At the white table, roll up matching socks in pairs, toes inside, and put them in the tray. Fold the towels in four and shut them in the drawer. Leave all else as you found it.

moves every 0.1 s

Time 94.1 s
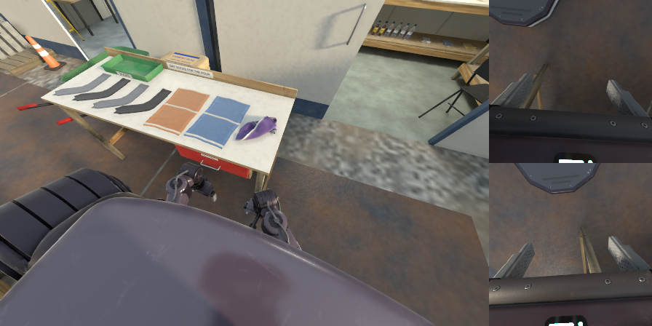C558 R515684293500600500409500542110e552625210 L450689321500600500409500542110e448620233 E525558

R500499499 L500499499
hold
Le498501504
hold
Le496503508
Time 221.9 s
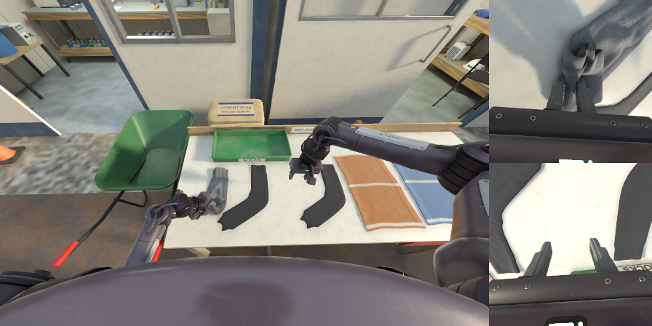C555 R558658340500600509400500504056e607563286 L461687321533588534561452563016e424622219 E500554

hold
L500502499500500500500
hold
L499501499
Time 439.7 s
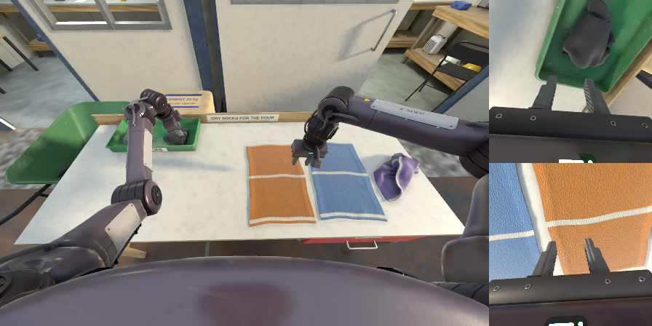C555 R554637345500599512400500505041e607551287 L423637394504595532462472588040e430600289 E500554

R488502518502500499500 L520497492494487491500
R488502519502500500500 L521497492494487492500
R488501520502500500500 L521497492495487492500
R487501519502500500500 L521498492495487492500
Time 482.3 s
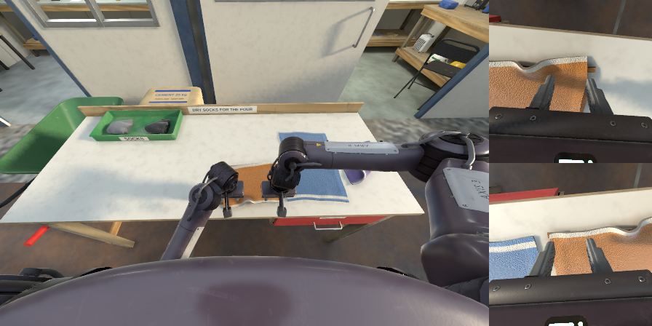C555 R527653314500599513400500498046e596563296 L484653314500599513400500498045e442626232 E500554

L500495498
R500499499
hold
hold
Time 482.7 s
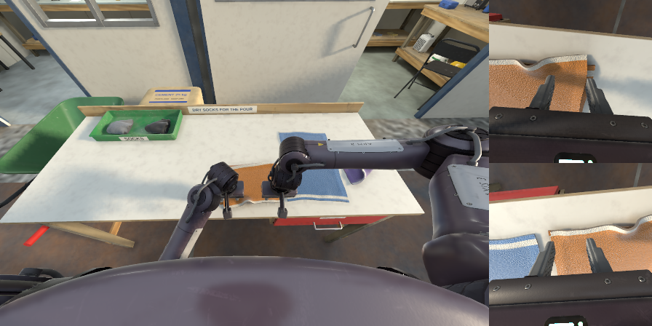C555 R527652314500599515400500498046e596561296 L484651314500599515400500498045e441626232 E500554

R500499504499500500505 L499499499500500500507
R500498509 L500499499501500500500
R501498518498500500500 L501499499503500500500
R503498526497500499500 L502499498504500500500
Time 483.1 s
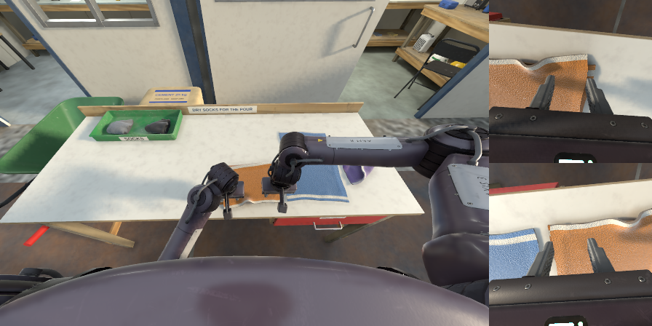C555 R527651317500599513400500498049e596561296 L484651314500599516400500498045e439626232 E500554

R504497533496500499500 L502499498504500500500
R504496538496500500500 L502498498505500501500
R503496540495500500500e486494509 L503497498506500501500
R503497539495500500500e481494511 L504498498506500500500
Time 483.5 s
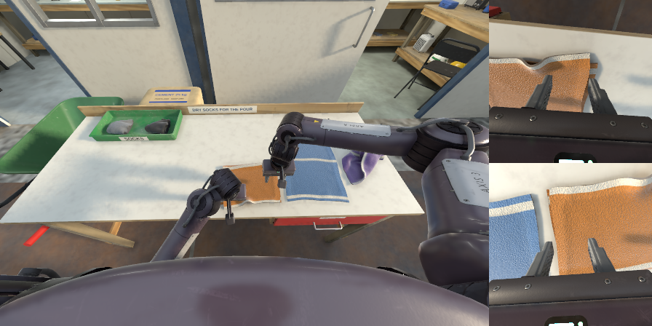C555 R529650335500600506400500498051e591559299 L486651313499597524400499498052e433625233 E500554

R499498537496499500500e475496513 L505499499505500500500
R493499533497499500500 L508500500504500500500
R484501527498500500500 L513502502503500500500
R475503521e461497514 L519503504503500500500
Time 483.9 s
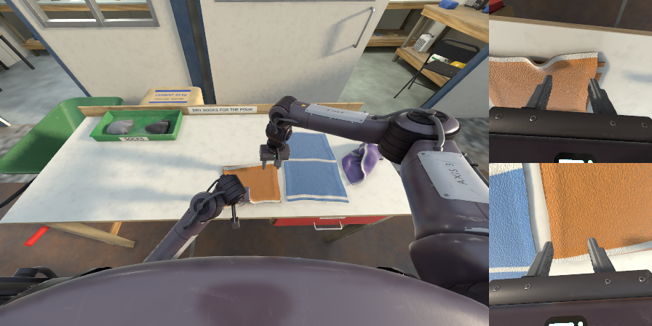C555 R526651350500600500400500497051e579558304 L490651313499595530400499498052e428625238 E500554

R467505517e457496512 L522504505503500500500
R464505514 L524505506
R466505510 L523504505501500499500
R471505507 L520503504501500499500
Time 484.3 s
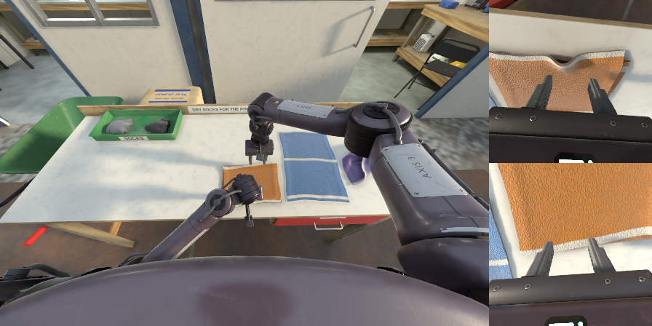C555 R512653357500600500400500498051e561558308 L500653316499594533400499498052e431624246 E500554

R480503505 L514503503
R487501502500500500500 L509502502501500500500
R494500500 L505500500
hold
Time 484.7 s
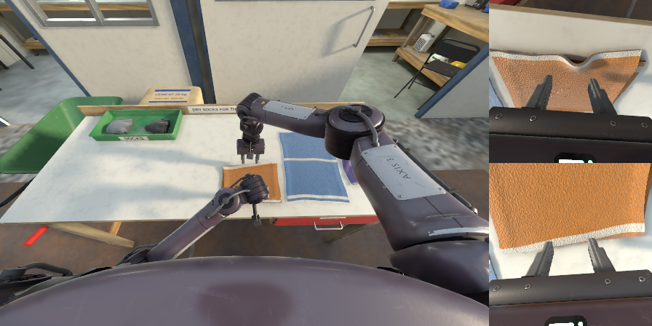C555 R505654359500600499400500498051e553559308 L504654317499594534400499498052e432624250 E500554

hold
hold
hold
R501506498 L500506499
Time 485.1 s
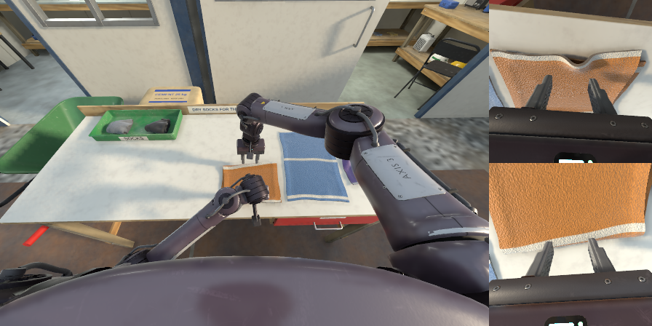C555 R505654359500600500400500498051e553559308 L504654317499594534400499498052e432624250 E500554

R501514498 L500513499500500499500
R501517499 L500516499
R500515499501500500500 L500516499
R500511498 L500512499
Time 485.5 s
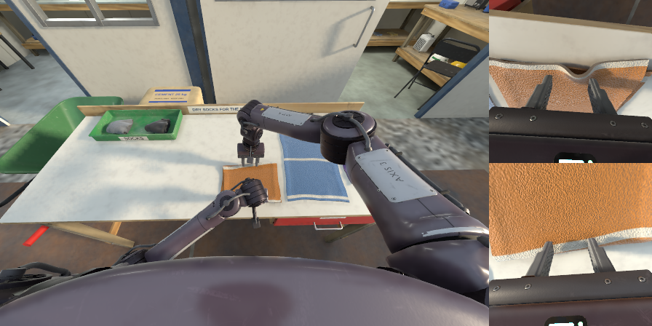C555 R505661358500600500400500498051e552563308 L505660317500594534400500498052e430623250 E500554

R501507499 L500508499
R501503499 L500503499
hold
hold
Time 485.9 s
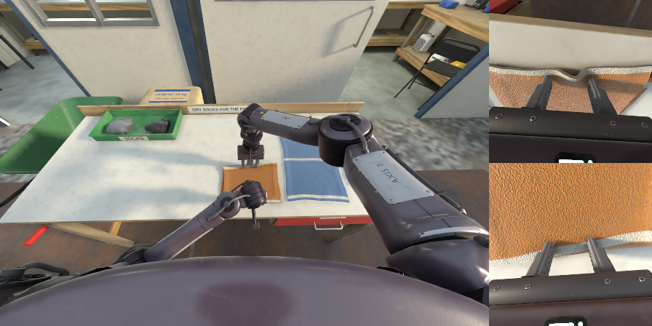C555 R505663359500600500400500498051e551564308 L504662317500594534400500498052e429623251 E500554

hold
hold
R501499498
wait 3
R500500498 L500500499
R500501498 L500502500
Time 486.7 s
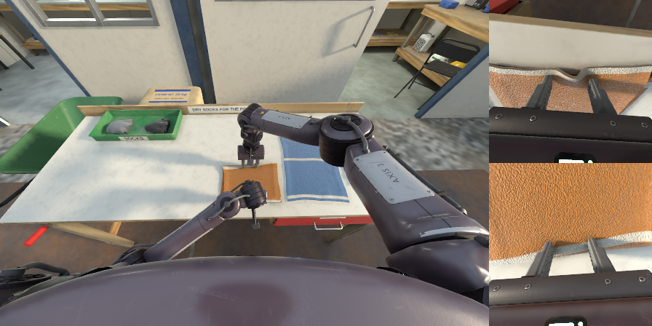C555 R506663358500600500400500498051e551564308 L504663317500594534400500498052e429623251 E500554

R500503498 L500503500
R501503499 L500503501
R501502499 L500503501
L500503500
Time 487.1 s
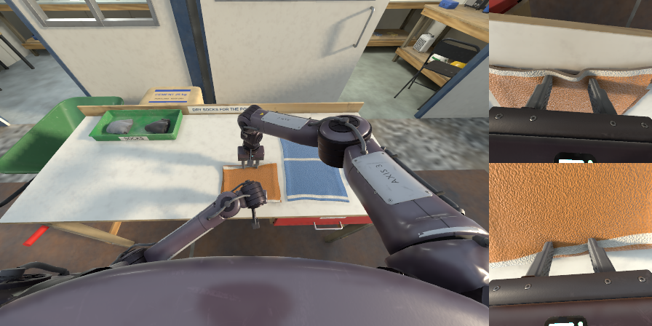C555 R506664358500600500400500498051e551565308 L504664318500594534400500498052e429623251 E500554

R500501499 L500503500
hold
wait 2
R501500499500500500490 L500502500500500500490
R501501499500500500490 L500503500500500500490
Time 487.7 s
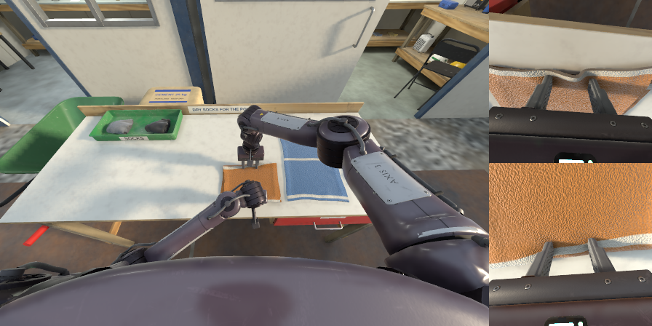C555 R506664359500600500400500497051e551565308 L504664318500594534400500498052e429623252 E500554

R501502499500500500490 L500503500500500500490
hold
R500502499500500500496
L500503499500500500494
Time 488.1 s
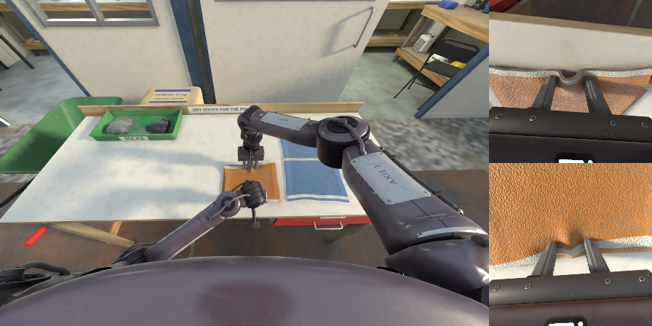C555 R506665359500600500400500497041e550566308 L505664319500594534400501498042e429623252 E500554

hold
L499504499
R501502499
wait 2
R500502499
hold
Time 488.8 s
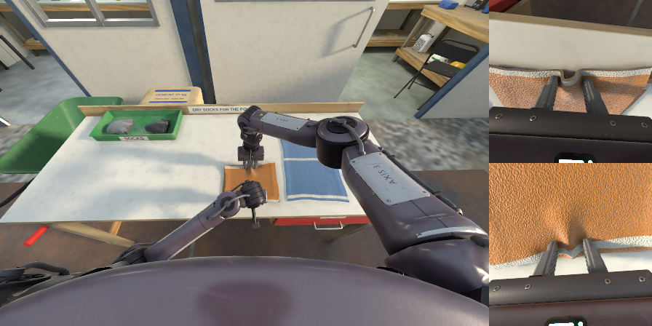C555 R506665359500600500400500497038e550566308 L505664319500594534400501498037e429623252 E500554

hold
R500503499
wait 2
R500502499500500500490 L499504500500500501490
R500502499500500500490 L499504499500500501490
R500503499500500500490 L499504499499500500490
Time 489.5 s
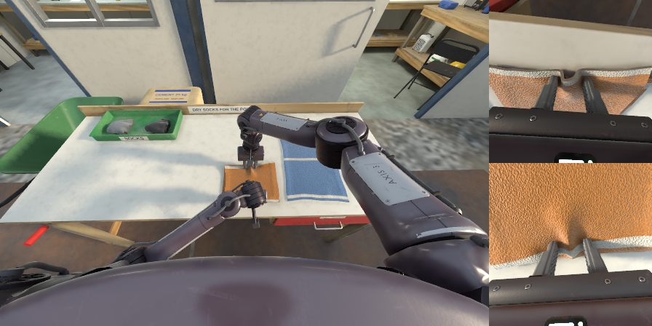C555 R506665359500600500400500498038e550566308 L505664319500594535400500498037e429623253 E500554

L499504499499500500490
R501502498500500500495 L500504499500500501496
hold
hold
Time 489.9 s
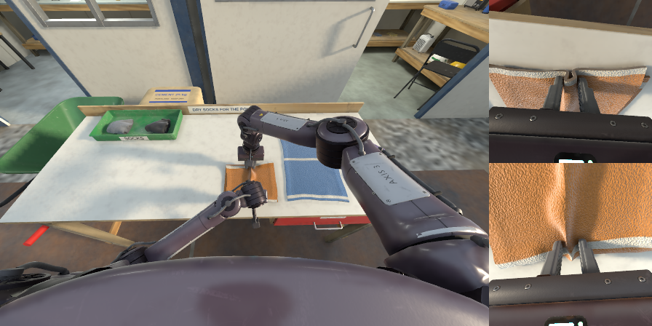C555 R506665359500600500400500498024e550566308 L505664319499594535400500498022e429623253 E500554

R501503498
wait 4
L499504499499500500500
hold
hold
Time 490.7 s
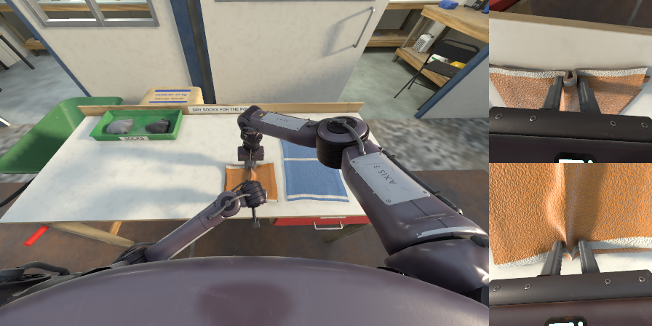C555 R506665359500600501400500498024e550566308 L505664319500594534400501498023e429623252 E500554

R501503498500500500490 L499504499500500501490
R501503498500500500490 L499504499500500501490
R501503498500500500490 L499505499500500500490
hold
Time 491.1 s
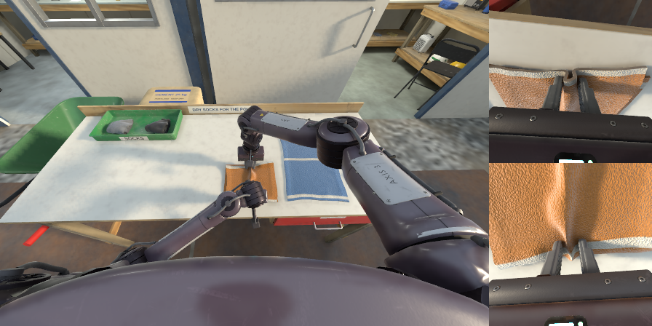C555 R506665359500600501400500497020e551566308 L505664319500594535400501498023e429623252 E500554

R501503498499500500490 L499504498
R501503498499500500493 L499504498499500501492
R501503498500500500493 L499504499499500501493
R501503498500500500493 L499504499499500501493
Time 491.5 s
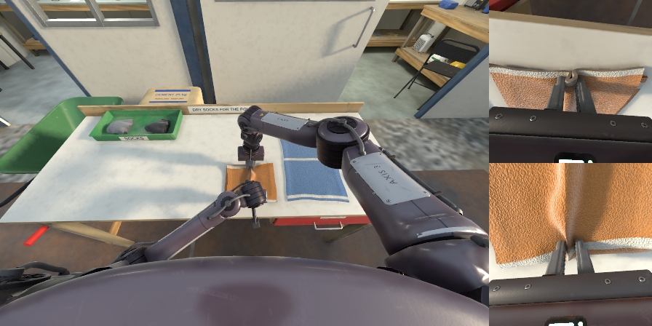C555 R506665359500600500400500497009e551566308 L505664319500594534400501498015e429623252 E500554

R501503498500500500495
R500503498 L499504498500500500494
L499505498500500500494
L499505499500500501494
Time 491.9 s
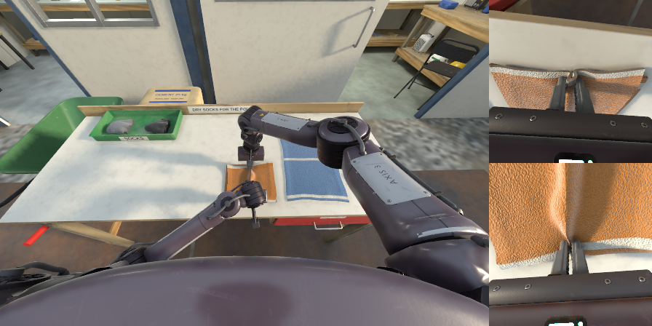C555 R506665359500600500400500498005e551566308 L505664319500594535400501497012e429623252 E500554

L499504498
R500504498 L499504498499500501495
L499505499499501500495
R500503498 L499504499499501500495
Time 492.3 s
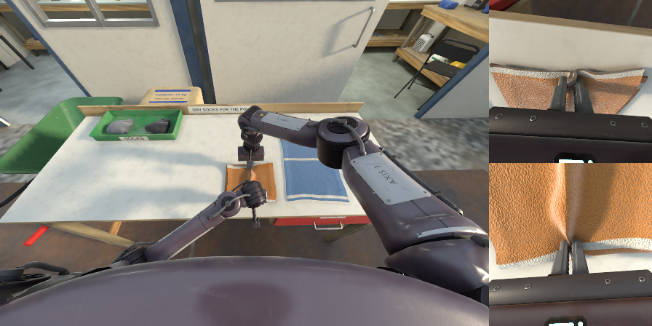C555 R506665359500600500400500498005e550566308 L505664319500594535400501497010e429623252 E500554

hold
L499504498500500501500
hold
hold
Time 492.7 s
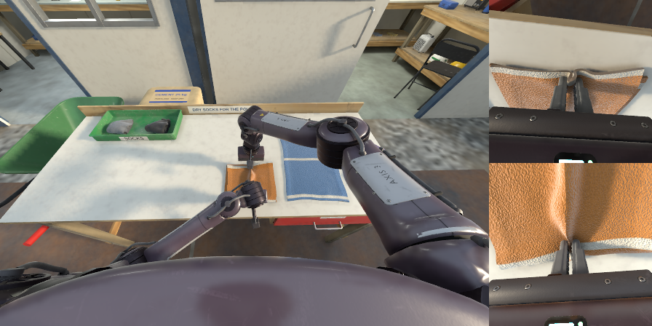C555 R506665359500600500400500498005e550566308 L505664319500594535400501497010e429623252 E500554

R500499498 L499500498
R500494498 L499495499
R500485498 L499487499499500501500
R501477499 L500479498499500501500
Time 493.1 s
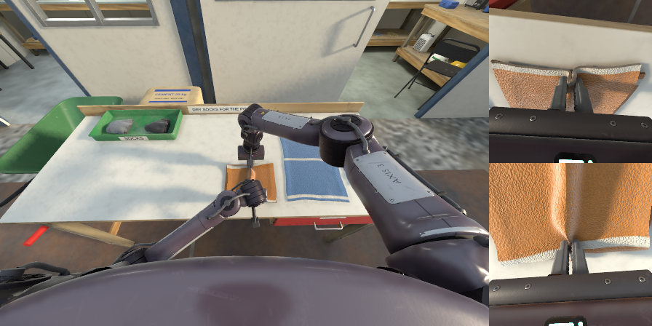C555 R506662358500600500400500498005e552564307 L504661318499594534400500497008e430623251 E500554

R502472498 L502475498
R504472498 L504473499
R506472499e505480503 L507473499
R508473499e506475502 L508474500
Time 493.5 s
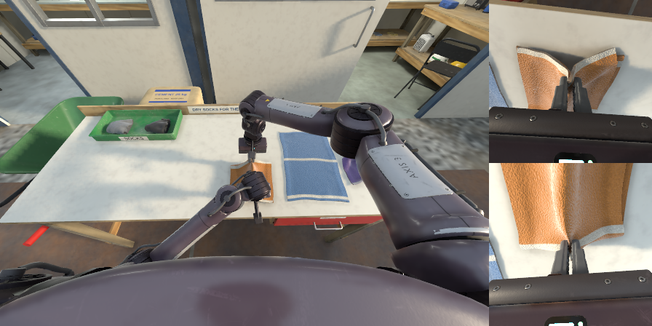C555 R507650358500600500400500498005e557557309 L506650318499594533400500498007e435624251 E500554

R509474499e507476502 L509474500
R511475499e507479500 L511474499e511501504
R514476499e510483499 L514477499e521499510
R517478499e511484498 L517479500500500501500
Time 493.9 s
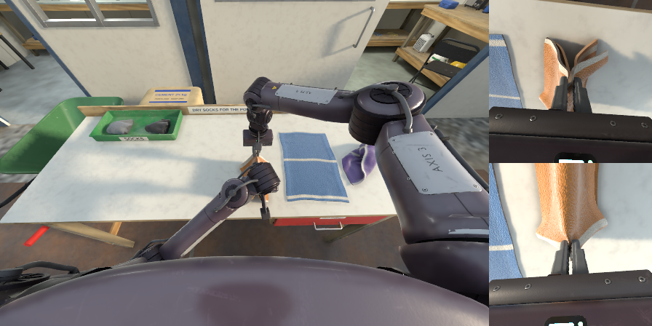C555 R511641359500600500400500498005e562547308 L510641318499594534400500498007e442623254 E500554

R519481499e512481497 L519481500
R518483499 L518483500
R514487498 L514487499
R508492498 L509492499
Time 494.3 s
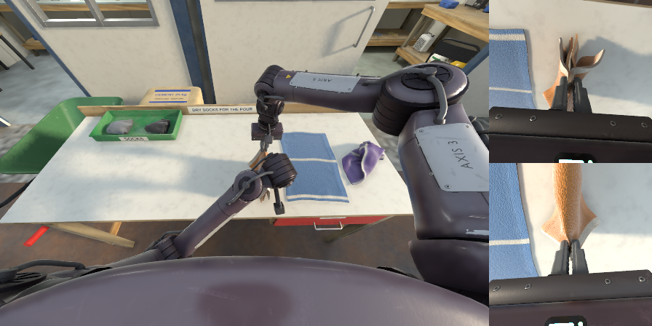C555 R519632358500600500400500498005e568541307 L518632319498594533400499498007e450621259 E500554

R503496499 L503496499
hold
hold
hold
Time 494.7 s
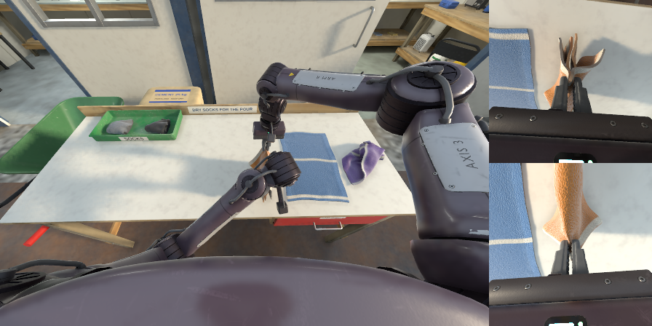C555 R520631359500600500400500498005e569540307 L519631319499594533400499498007e451621259 E500554

hold
hold
hold
hold
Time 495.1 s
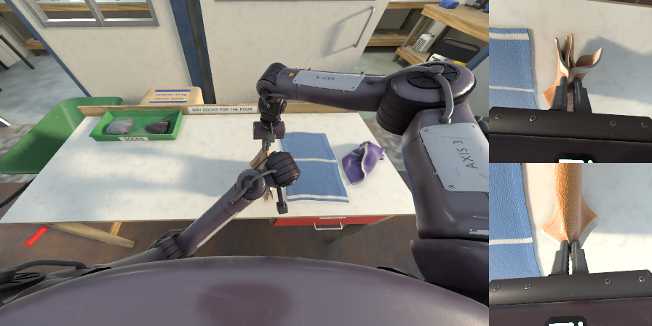C555 R520631359500600500400500498005e569540307 L519631319499594533400499498007e451621259 E500554

R499500499
hold
R499499498
R499499498
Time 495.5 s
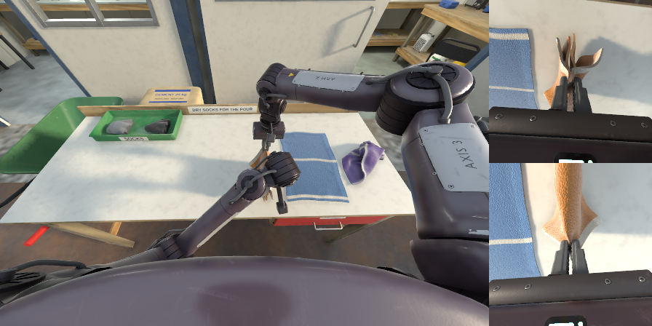C555 R520631358500600500400500497005e569540307 L519632319499594533400499498007e451621259 E500554

hold
hold
hold
hold
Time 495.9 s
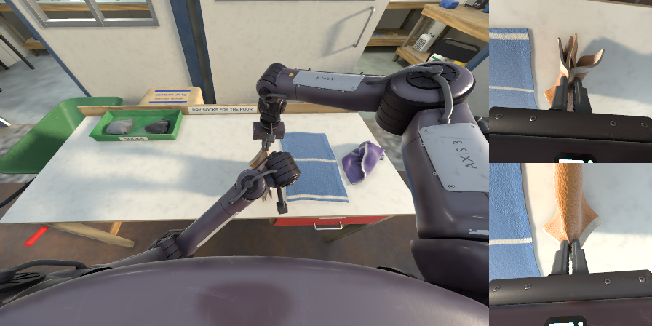C555 R520631359500600500400500498005e569540307 L519632319499594533400499498007e451621259 E500554

hold
hold
hold
hold
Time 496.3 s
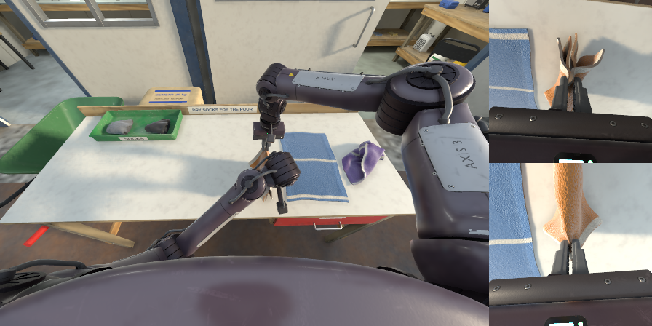C555 R520631358500600500400500498005e569540307 L519632319499594533400499498007e451621259 E500554

hold
hold
hold
hold
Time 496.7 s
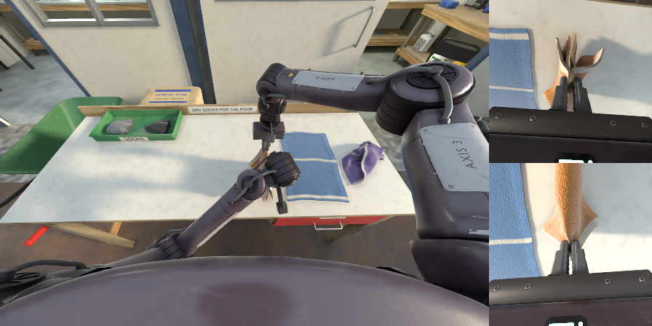C555 R520631358500600500400500498005e569540307 L519632319499594533400499498007e451621259 E500554

hold
hold
hold
hold
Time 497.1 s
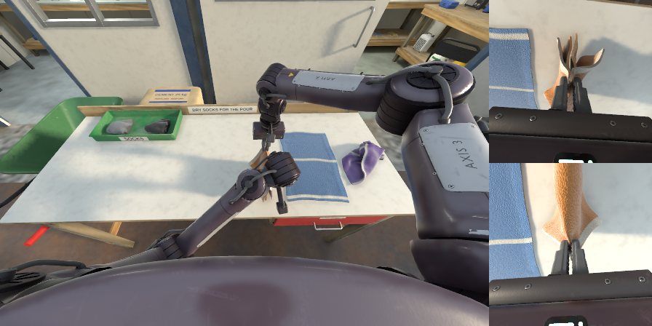C555 R520631358500600500400500498005e569540307 L519632319499594533400499498007e451621259 E500554

Le498499503
Le496498506
Le495498507
R495499499 L496499498
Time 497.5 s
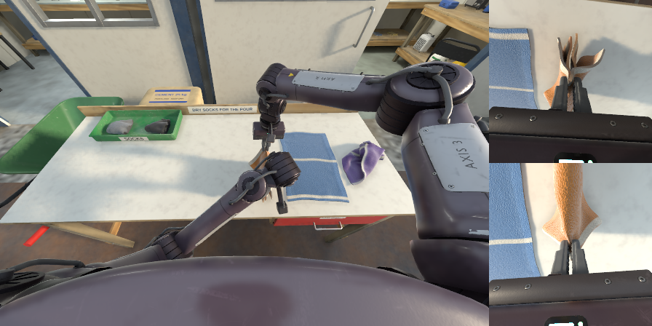C555 R520631359500600500400500498005e569540307 L519632319499594533400499497007e449620261 E500554

R490498498 L490498498
R482497498 L482497498
R474497498 L474497498
R469497497e468496503 L469497498
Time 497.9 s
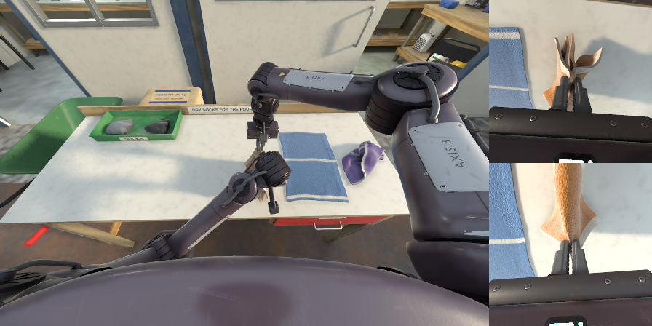C555 R513631358500600500400500498005e563541308 L512631318499594533400499498007e445622259 E500554

R467496497e465495502 L466496498501501500500
R466496498500500500500e466498500 L466497498
R467499498 L467499498
R468500498 L467500499
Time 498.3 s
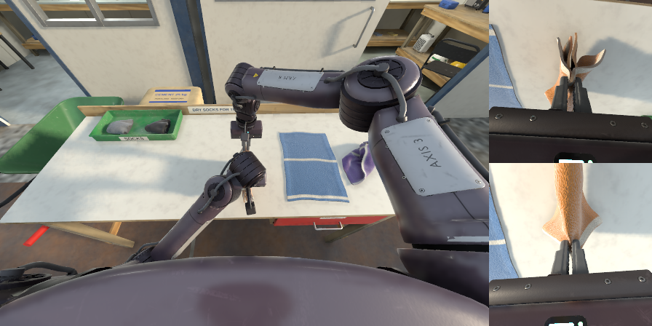C555 R499630358500600500400500498005e549539308 L498630318499594534400500498007e437624251 E500554

R468501498 L468501499
R469501498 L469502498
R471501498 L470501498
R477501498 L477501499
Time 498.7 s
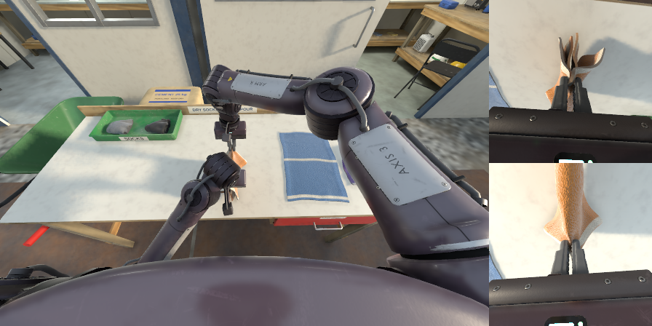C555 R485631358500600499400500498005e535543306 L484631318499594534400500498007e431625242 E500554

R486501498 L486501499
R496502498 L496502499
R505504499500500502500 L504504499500500502500
R511508499500500503500 L510507499500500503500
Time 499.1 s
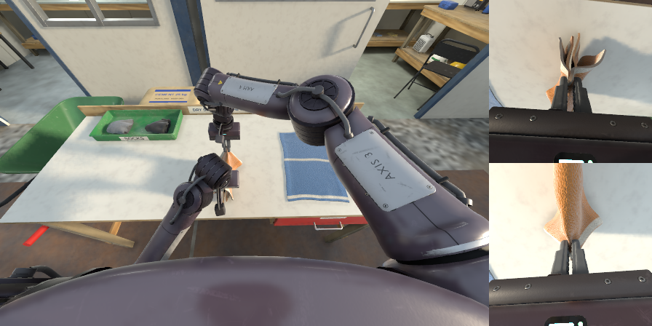C555 R482632358499600500400499497005e532544305 L481632318498594534400499498007e430625240 E500554

R515510499500500504500 L514510500500500504500
R516511499500500505500 L516512499500500505500
R516512498500500505500 L516512499500500505500
R517511498500500505500 L516511499500500505500
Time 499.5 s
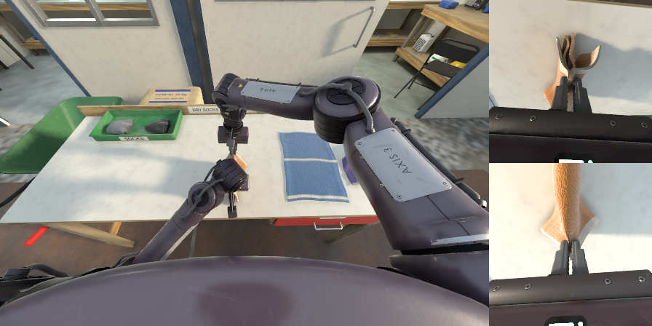C555 R487637358493600500400493498005e544546308 L487637318492594534400492498007e428624247 E500554

R517509499500500506500 L517510499500500505500
R518509499500500506500 L518509499500500505500
R518509499499500505500 L518509499500500505500
R517509499500500505500 L517509499500500505500
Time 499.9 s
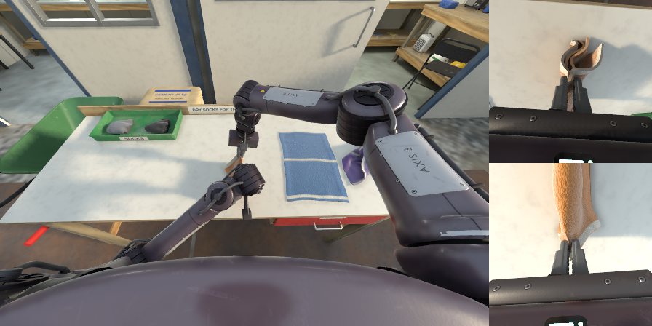C555 R495642358485599499401485498005e556549309 L494642318485593534401484498007e430622255 E500554

R517510499500500505500 L516510499500501505500
R517511499500500505500 L516511499500501505500
R516511499500500505490 L516511499500500505500
R515511499500500505500 L516511499500500505500
